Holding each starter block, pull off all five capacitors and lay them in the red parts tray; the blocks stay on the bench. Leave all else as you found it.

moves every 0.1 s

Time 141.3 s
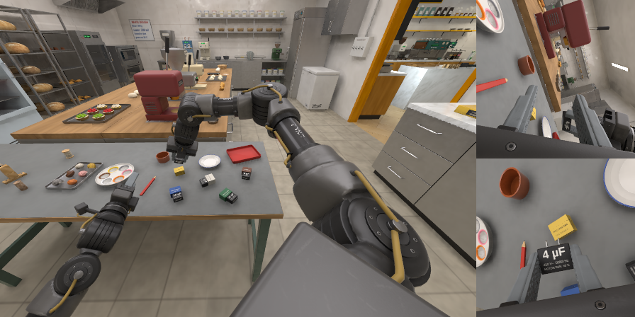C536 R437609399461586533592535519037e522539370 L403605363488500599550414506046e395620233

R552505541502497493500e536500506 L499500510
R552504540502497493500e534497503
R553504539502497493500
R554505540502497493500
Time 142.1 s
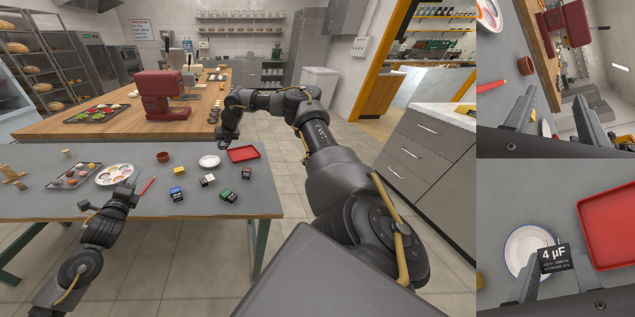C536 R483614434475590535594514530037e547541372 L403605365488500599550414506046e395619235

R553505540502497493500e507500500
R552506540502498493500
R549509540502498493500
R546514538502497494500
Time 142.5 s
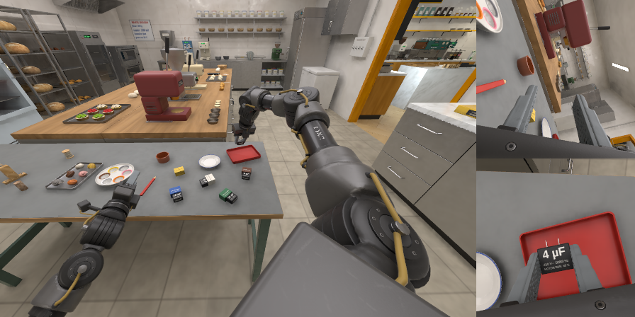C536 R505617451483592535594505534037e547543373 L403605365488500599550414506046e395619235

R535516530502498495500
R524515522502499496500
R511508511501499498500
R503502503 L500499499
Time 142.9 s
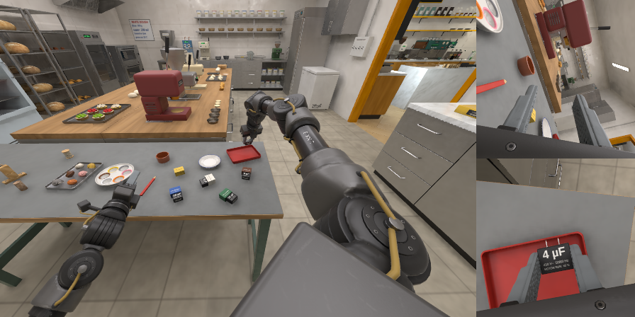C536 R514622458486592536593500536037e542549373 L403605365488500599550414506046e395619235

hold
hold
R500500500
hold
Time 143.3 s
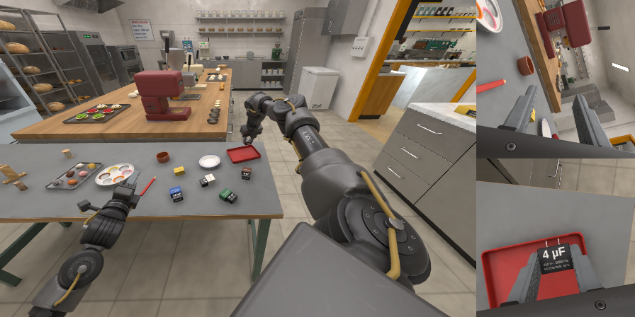C536 R514622459486592537593500536037e541549374 L403605365488500599550414506046e395619235

R500505499
R501514499500501500500
R501520499
R501521499500501500500
